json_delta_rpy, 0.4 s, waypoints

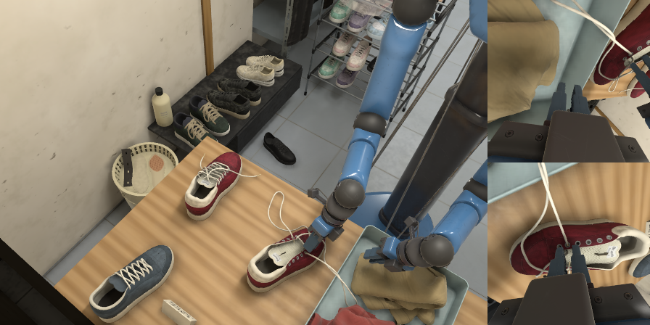R 567 34 915, 39 -2 -92, 91 13 39, 13. L 445 159 910, 18 -50 -85, 45 -72 52, 13. Base. Camera 1045 342 2039, -35 -47 -81, -82 57 2

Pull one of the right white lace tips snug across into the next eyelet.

{"right": {"position": {"x": 24.4, "y": -23.1, "z": -12.5}, "rotation": {"roll": -0.5, "pitch": 0.1, "yaw": -3.1}, "grip": 0.10}, "left": {"position": {"x": 0.2, "y": -0.3, "z": 0.3}}, "base": {"forward": 0.0, "left": -0.1, "turn_left": 0.0}}
